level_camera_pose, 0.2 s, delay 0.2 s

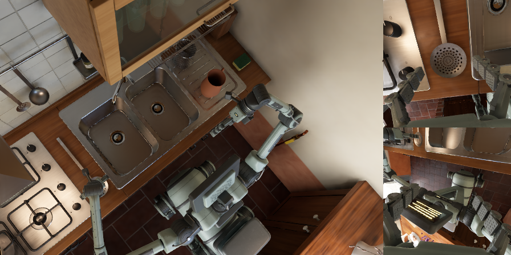R 322 1135 294, -37 88 -31, 71 48 52, 116. L -199 1482 78, -11 99 11, 73 1 68, 107. Camera 1548, 17 95 25, 98 -18 0
R581784323463588469571548552116 L450870269489599511573501568107

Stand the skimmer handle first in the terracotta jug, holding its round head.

L452871267491599510573500568116
